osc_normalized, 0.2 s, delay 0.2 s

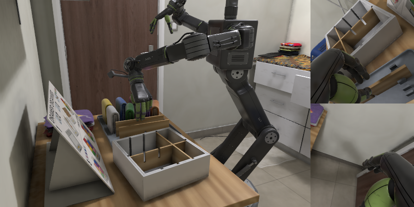R 364 -188 425, 0 0 -100, 100 0 0, 96, tips 15 -12 123, 21 106 124, 4 106 125, -13 107 122, -28 104 102. L 510 365 108, 0 0 -100, 32 -95 0, 12, tips 15 -33 125, 24 -60 125, 6 -61 125, -10 -40 66, -21 -39 59. Base. Camera 507 1311 488, -7 -94 -32, -100 7 0

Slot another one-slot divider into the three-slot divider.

[0.000, 0.000, 0.000, 0.000, 0.000, 0.000, -1.00, 0.000, 0.000, 0.000, 0.000, 0.000, 0.000, 0.000, 0.000, 0.000, 0.000, 0.000, 0.000, 0.000, 0.000, 0.000, 0.002, 0.001, -0.100, -0.005, -0.004, 0.000, 0.74, 0.000, 0.000, 0.000, 0.000, 0.000, 0.000, 0.000, 0.000, 0.000, 0.000, 0.000, 0.000, 0.000, 0.000, 0.000, 0.000, 0.000, 0.000]
